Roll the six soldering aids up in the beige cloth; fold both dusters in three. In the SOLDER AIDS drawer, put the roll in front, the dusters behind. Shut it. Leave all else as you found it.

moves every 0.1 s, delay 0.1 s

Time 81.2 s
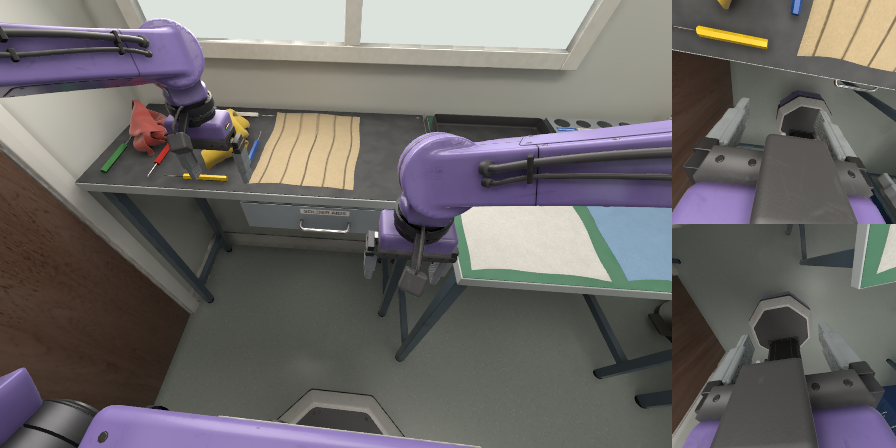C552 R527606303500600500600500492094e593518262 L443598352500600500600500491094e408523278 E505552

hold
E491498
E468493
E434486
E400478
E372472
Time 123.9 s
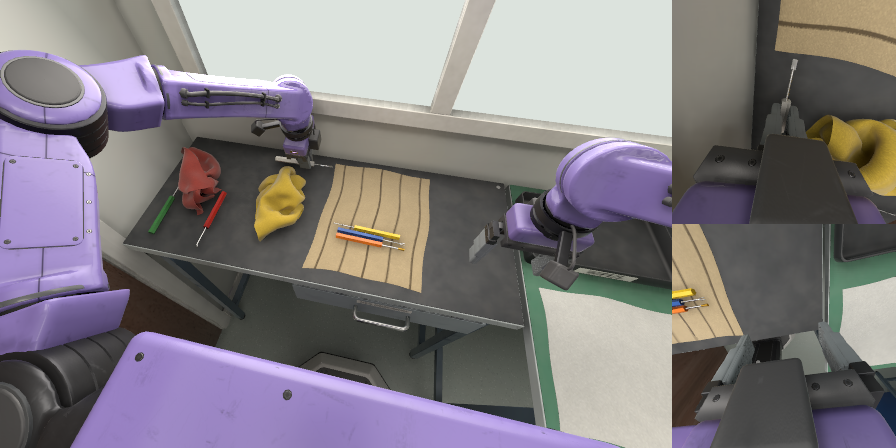C557 R574614299500600500598500479094e621532235 L481635379504598521482521404011e422549314 E512558

L528481479497501501500
L540487474496501501500
L546491471496501501500e528491503
L548494469496501501500e529494503
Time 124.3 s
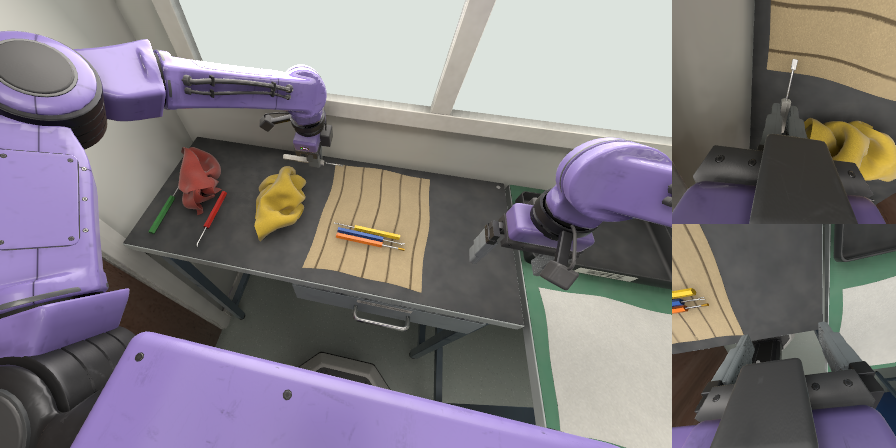C557 R574614299500600500598500479094e621532235 L491630372504598518481518404011e428545313 E512558

L547495466496501501500
L542496461495501501500
L537497456495502501500
L531498451494502501500
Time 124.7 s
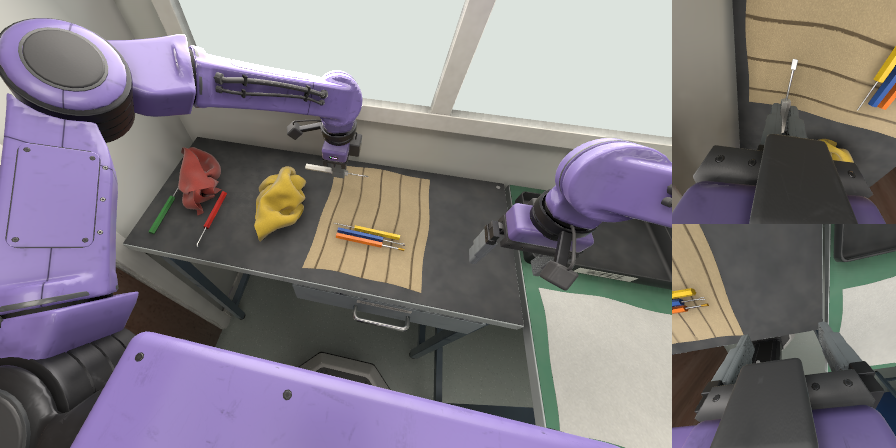C557 R574614299500600500598500479094e621532235 L505628360502599513479513403011e437542313 E512558

L526499448494502501500
L522499446494501501500e512489495
L521500445494501501500e511490495
L520500444495501501500e512491495
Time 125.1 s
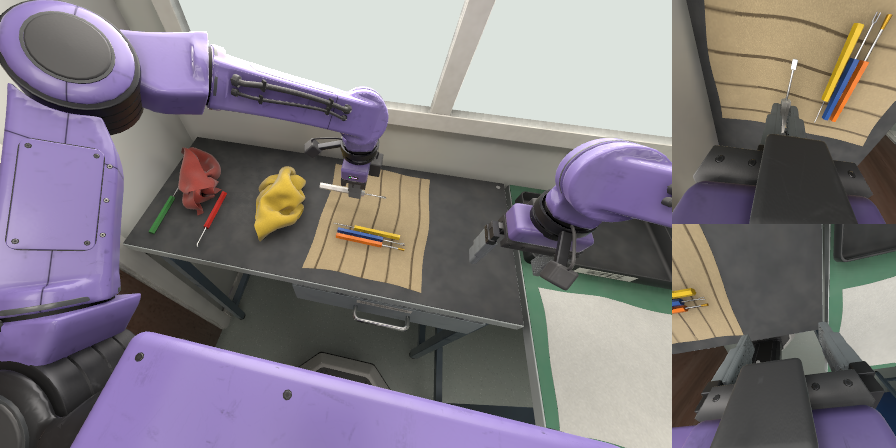C557 R574614299500600500598500479094e621532235 L513628344502600507478507403011e441539312 E512558

L520501445495502501500
L518504450495502501500
L516509457495501501500
L510515470496501501500
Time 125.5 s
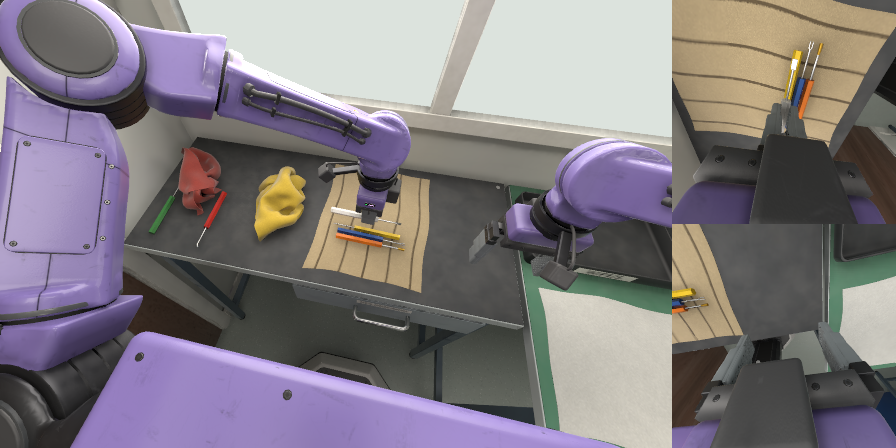C557 R574614299500600500598500479094e621532235 L519629328500600502476502403011e446536310 E512558

L506519482
L502521493
L501521498
L500516500
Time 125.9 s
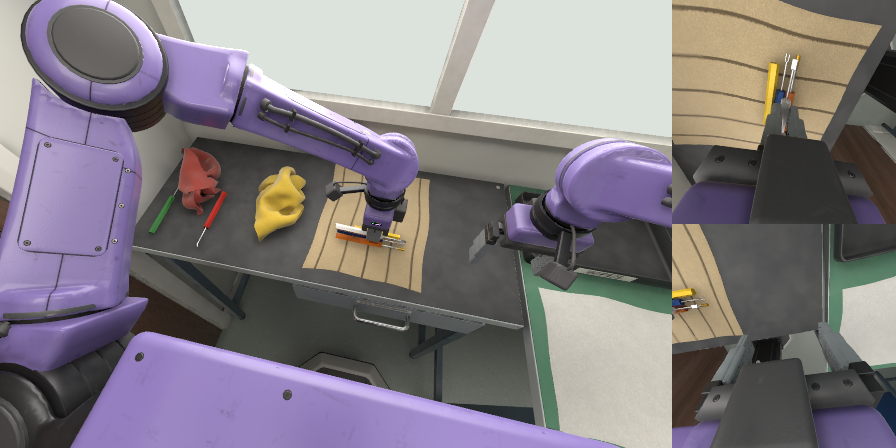C557 R574614299500600500598500479094e621532235 L521635323500600500475500403011e449538311 E512558

hold
L500503500
hold
hold
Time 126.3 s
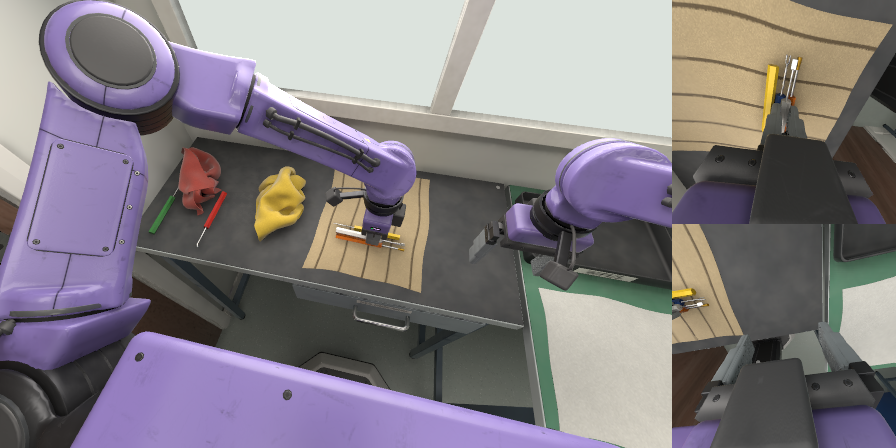C557 R574614299500600500598500479094e621532235 L521638323500600500475500403011e450539312 E512558

hold
hold
hold
L500501500500500500510
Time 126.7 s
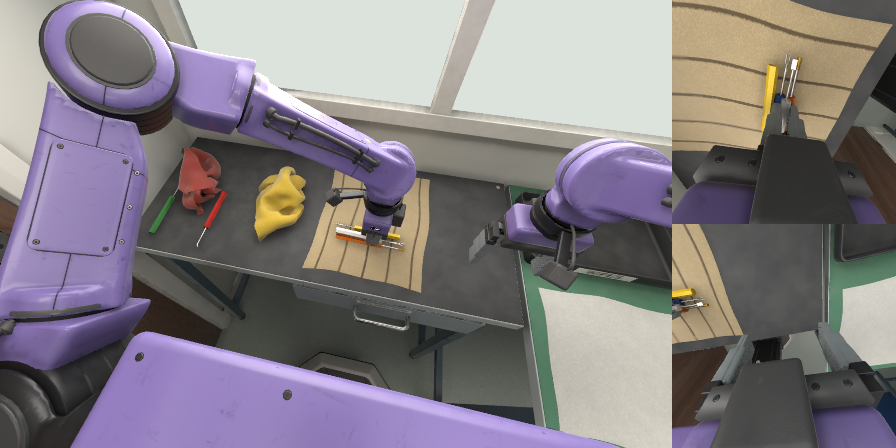C557 R574614299500600500598500479094e621532235 L521638323500600500475500403011e450539311 E512558

L500501500500500500506
hold
hold
hold
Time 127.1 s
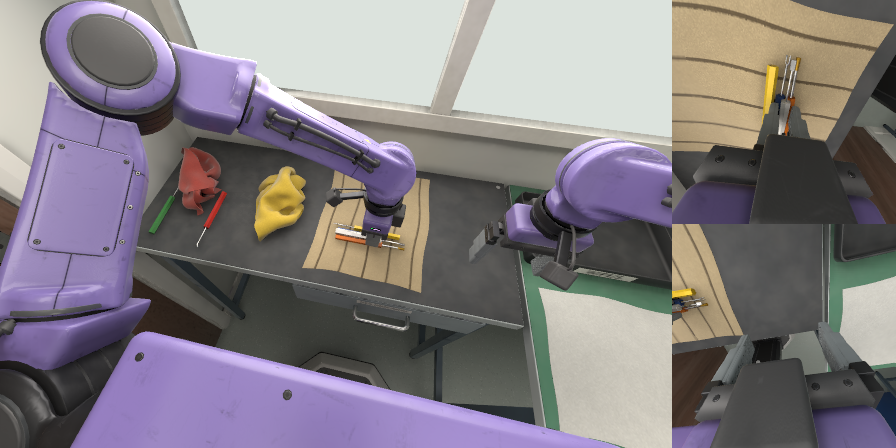C557 R574614299500600500598500479094e621532235 L521638323500600500475500403017e450539311 E512558

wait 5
L499486500
L498472500500499500500e489489495
L492463500500497500500
L483464500500493500503
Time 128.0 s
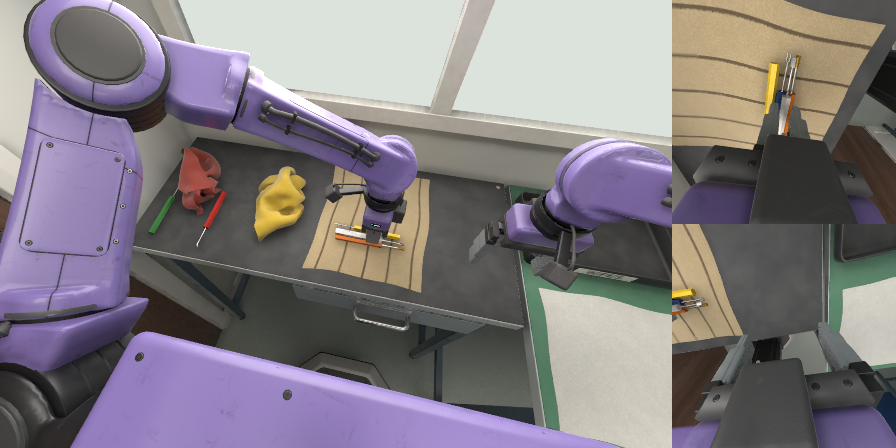C557 R574614299500600500598500479094e621532235 L520630323500600500477500403019e448536310 E512558

L470474500500487500500
L460483501500482500500
L453490501500478500500e460484486
L449493501500477500500
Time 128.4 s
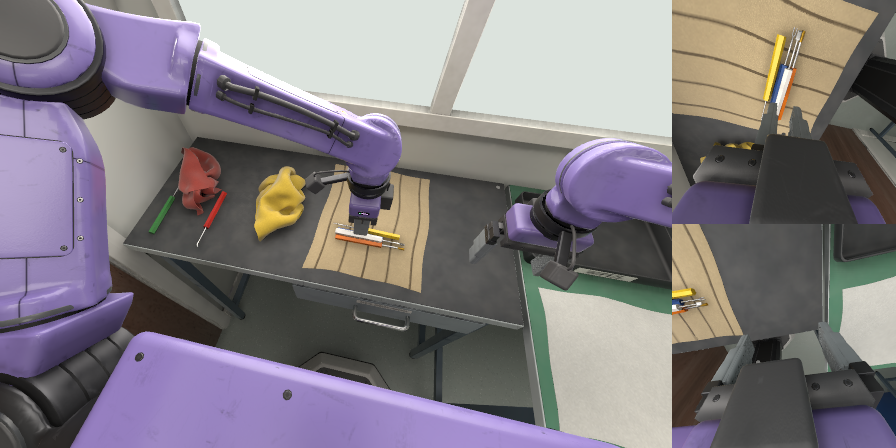C557 R574614299500600500598500479094e621532235 L510624323501600500493500400020e437530306 E512558

L447494501500476501500
L447495501499476501500
L447495501499476501500
L447496501499476500503e458494478
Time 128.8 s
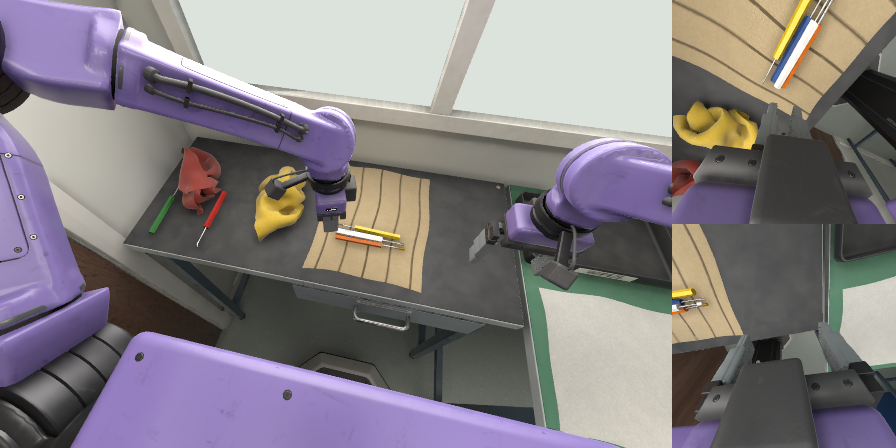C557 R574614299500600500598500479094e621532235 L491622324501600500522500402022e424526300 E512558

L447496502500476500500e457496477
L447497502500475501500e459499476
L448497504500475501500
L448498505500475501500
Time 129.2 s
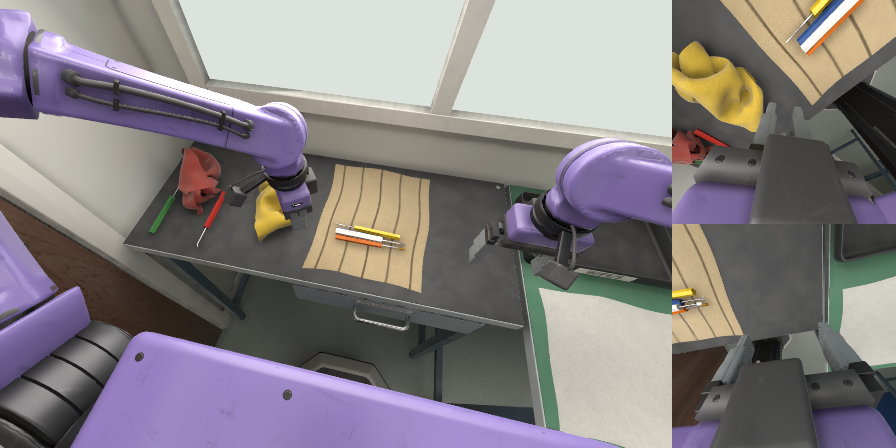C557 R574614299500600500598500479094e622532235 L477621324501600500544500410023e411525292 E512558

L450499507500476501500
L451501508500476501500
L453502509499476501500e473505479
L453503511499476501500e475507480
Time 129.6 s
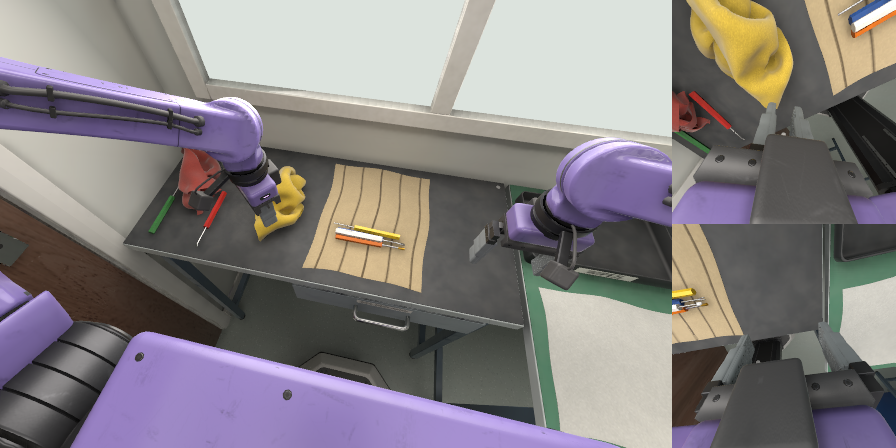C557 R574614299500600500598500479094e621532235 L461621326501600500566500425023e401526284 E512558

L453504512500476501500e477507481
L453504513500476501500e481506481
L453504512500475501500e483505481
L454504512500476501500e481510483
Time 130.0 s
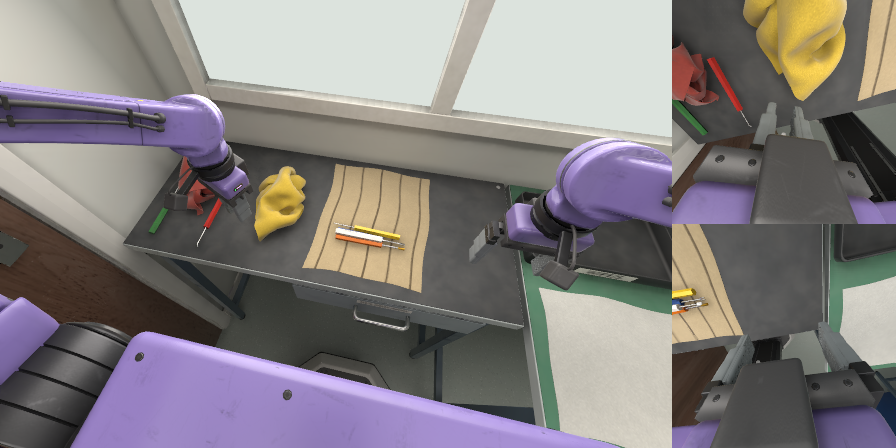C557 R574614299500600500598500479094e621532235 L447622330501600500583499444023e393528277 E512558

L458504511500478501500e462540486
L463503510500481501500e448575489
L466504510500482501500e446598491
L467508510500482501500e459598491
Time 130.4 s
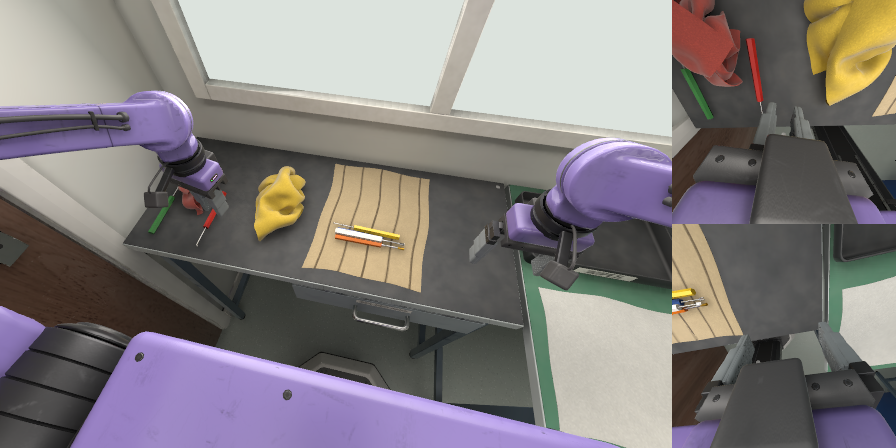C557 R574614299500600500598500479094e622532235 L434623333501600500594499466023e380546273 E512558

L468514510500483501500e475585492
L477523507500487501500e487561494
R499499500 L498500500500500500500
hold
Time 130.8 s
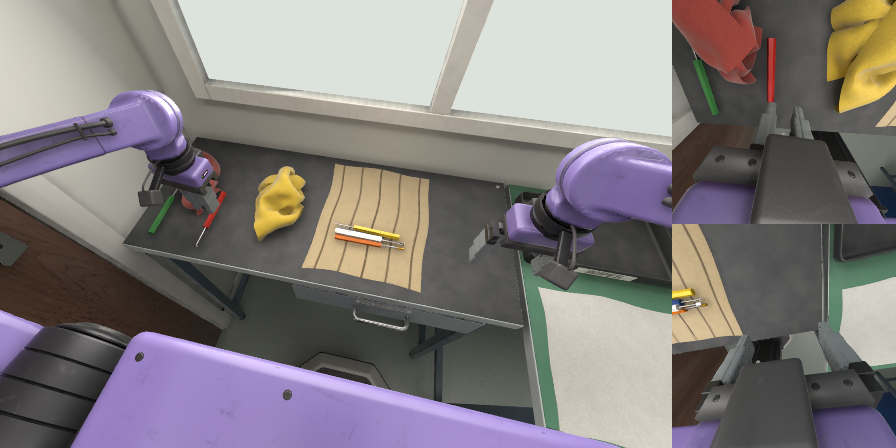C557 R574614299500600500598500479094e621532235 L431624334500600500596500470023e375557272 E512558

hold
hold
hold
L504504507500497501500
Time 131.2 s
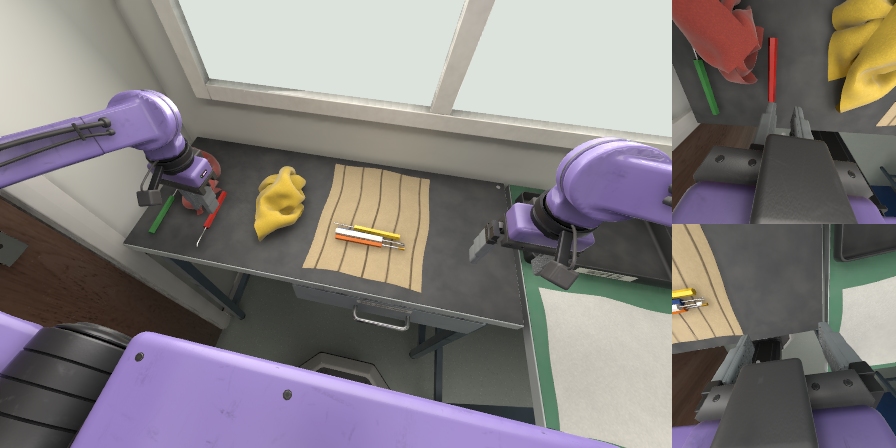C557 R574614299500600500598500479094e621532235 L431623334501600500596499470023e375557272 E512558

L510508513500495501500
L515512518500493501500
L517513518500493501500
L513509514
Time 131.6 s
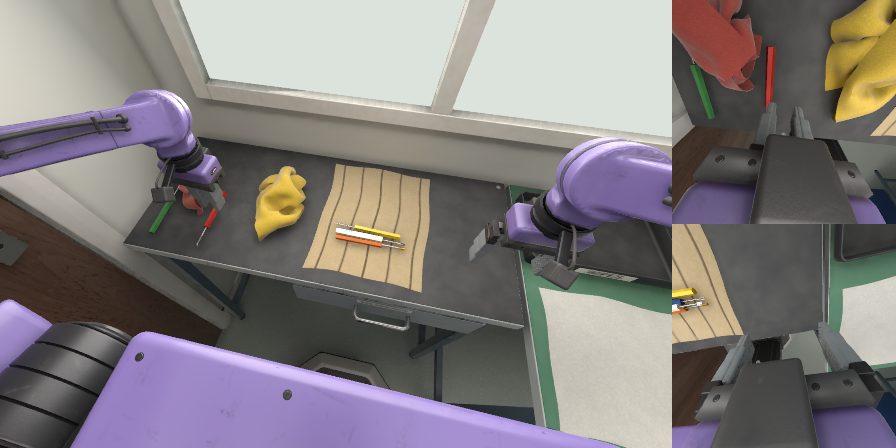C557 R574614299500600500598500479094e621532235 L435626338500600500597500476023e380549278 E512558

hold
hold
L501500500
hold
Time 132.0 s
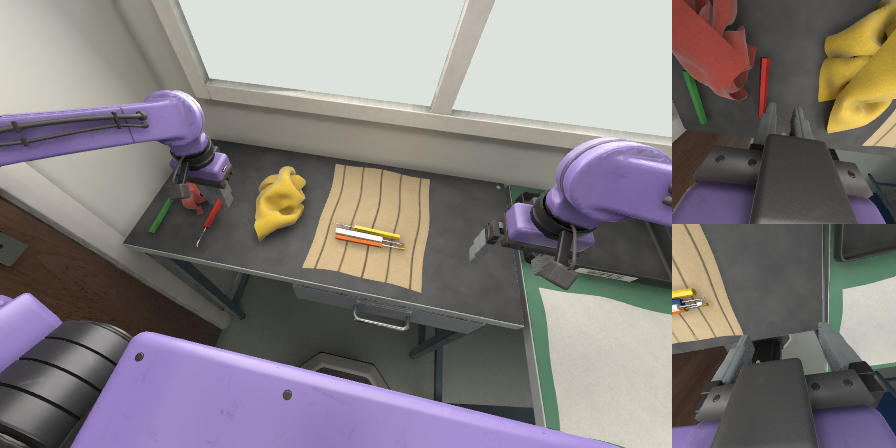C557 R574614299500600500598500479094e621532235 L437628340499600500598500479023e383547281 E512558

hold
hold
hold
Le507485500
Le518467501
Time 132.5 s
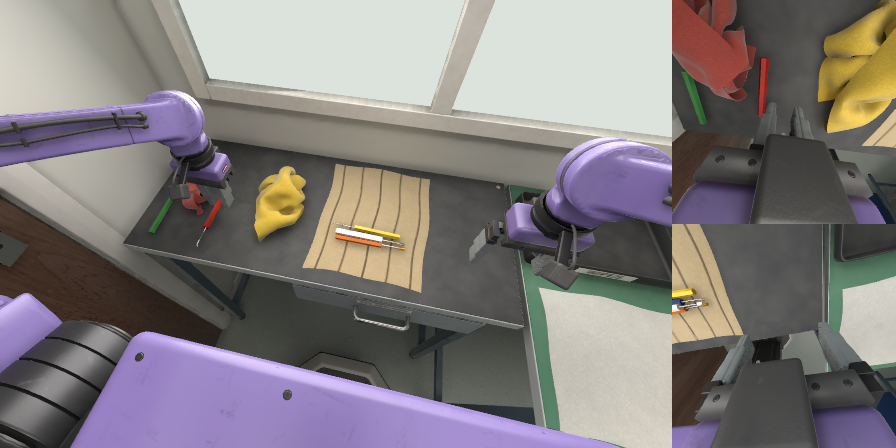C557 R574614299500600500598500479094e621532235 L437628340500600500598500479023e383547281 E512558

L500500500e529452501
Le538446501
Le544447501
Le549450501
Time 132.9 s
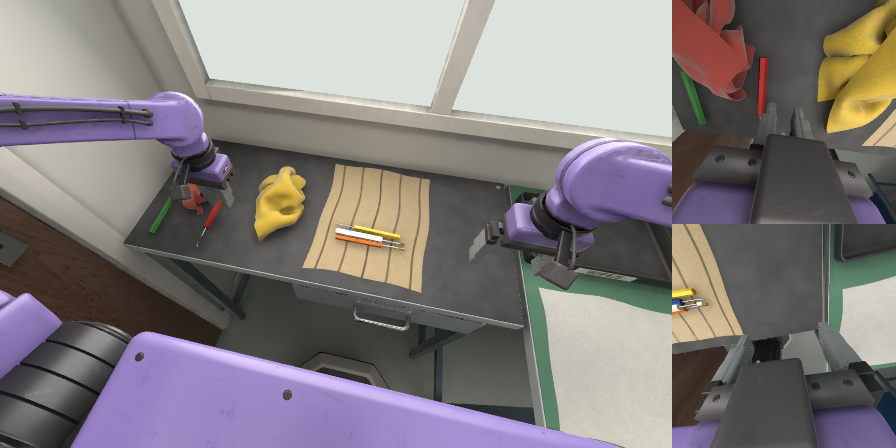C557 R574614299500600500598500479094e621532235 L437628340500600500598500478023e393531282 E512558

Le552456501
Le554462501
L500499500500499500500e554468501
Le554473502
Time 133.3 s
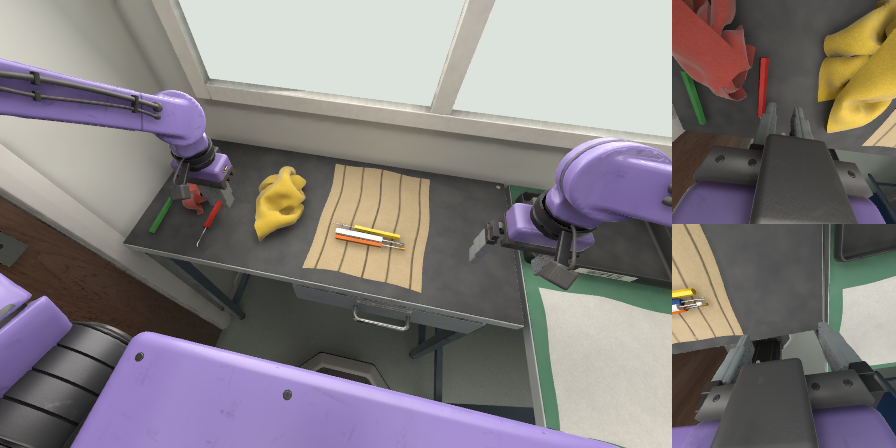C557 R574614299500600500598500479094e621532235 L437628340500600500598500479023e410518282 E512558

R500500500 Le554478502
Le553483502
L499500501e541489501
Le525494501
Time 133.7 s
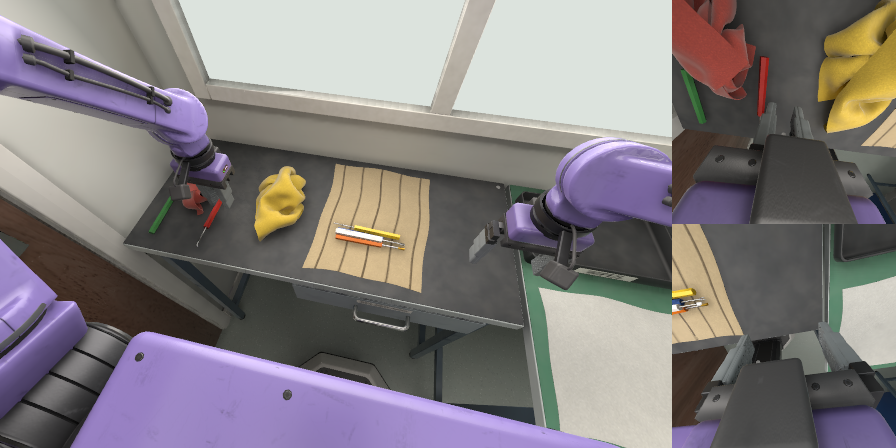C557 R574614299500600500598500479094e621532235 L437628340499600500598501479023e427512283 E512558

hold
hold
hold
hold
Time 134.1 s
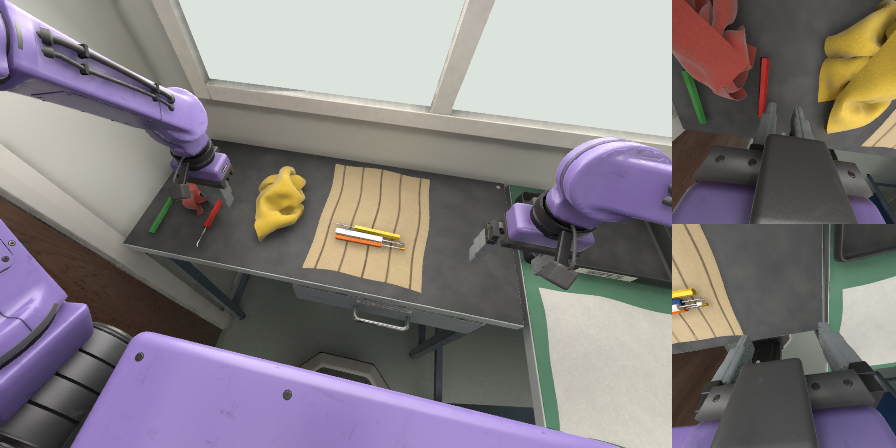C557 R574614299500600500598500479094e621532235 L437628340500600500598500479023e429511284 E512558

L499500499
L491504495
L482509491
L474514487
L473517487501499499500
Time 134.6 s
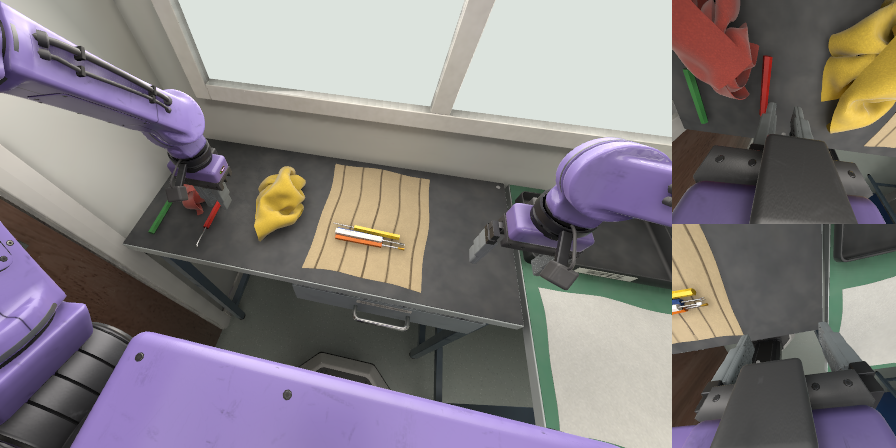C557 R574614299500600500598500479094e621532235 L433629339500600500598500479023e427512283 E512558

L478519489
L486522493
L493523496
L497523499
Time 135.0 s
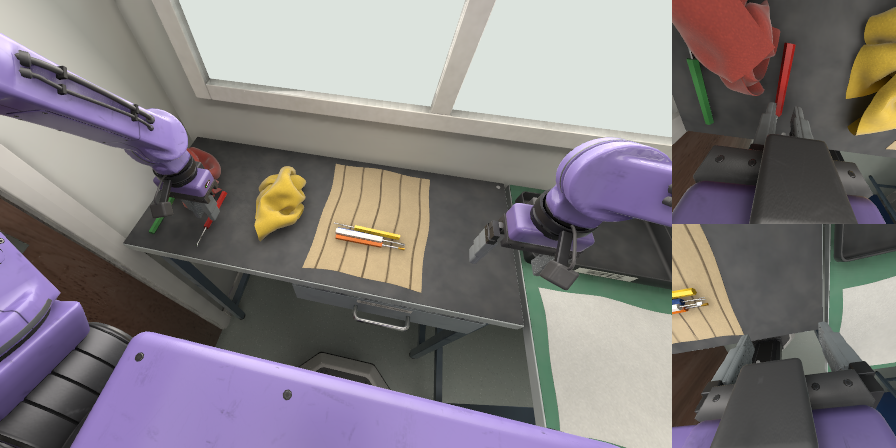C557 R574614299500600500598500479094e621532235 L427636335501600501598500480023e424514285 E512558

L499517500
hold
hold
hold
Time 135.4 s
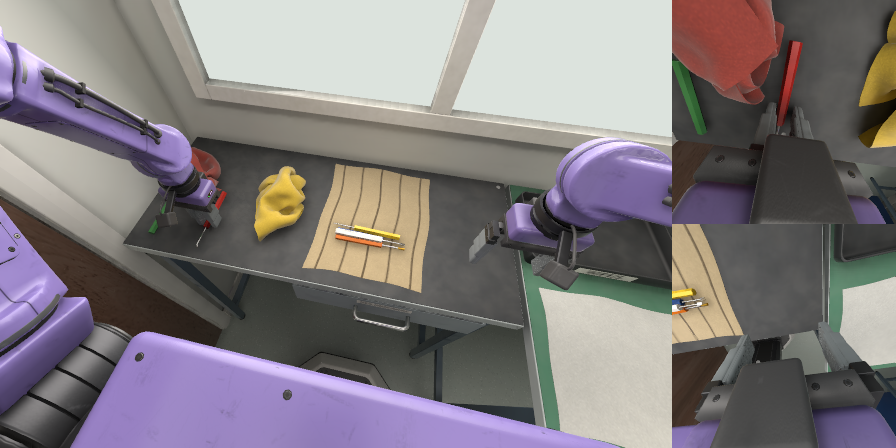C557 R574614299500600500598500479094e621532235 L426641335500600500598500480023e424516288 E512558

hold
L500500500500500500485
hold
hold
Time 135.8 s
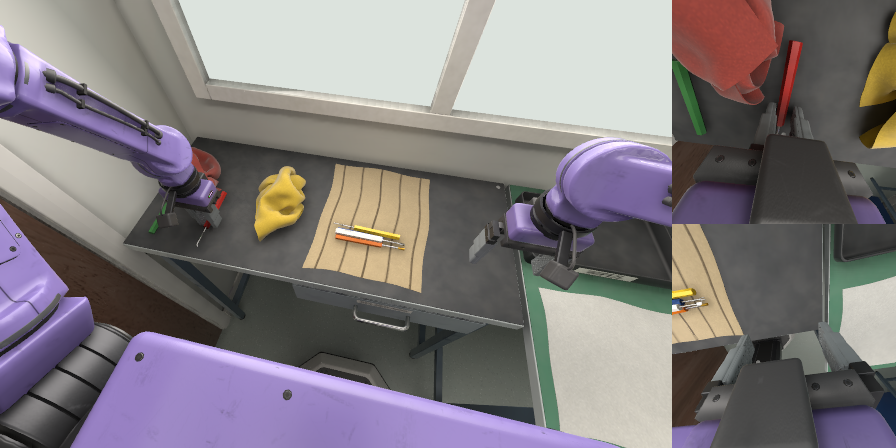C557 R574614299500600500598500479094e621532235 L426641335500600501598500480012e424516288 E512558

hold
hold
L500499500500500500495
hold
L500500500500500500504
L500500500
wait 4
L501485499500502500500
L503471499499503501500
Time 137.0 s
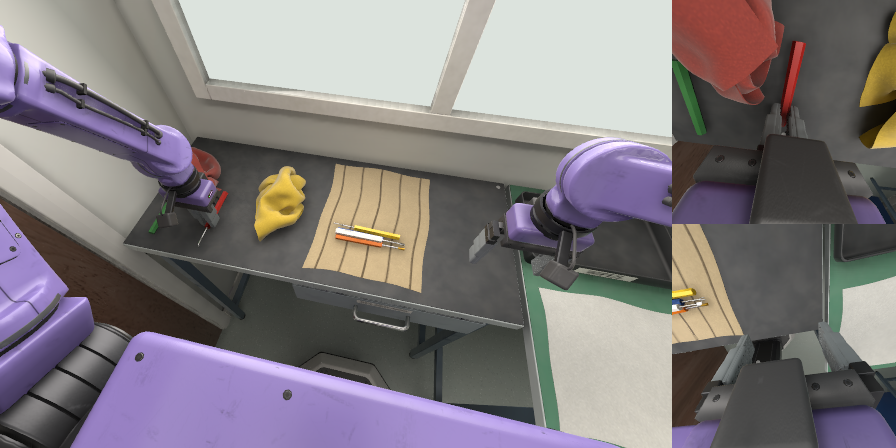C557 R574614299500600500598500479094e621532235 L426641335500600501598500480012e424516288 E512558

L505458499499505501500
L509456498499506501500
L515461498499510500500
L523469498499514500500
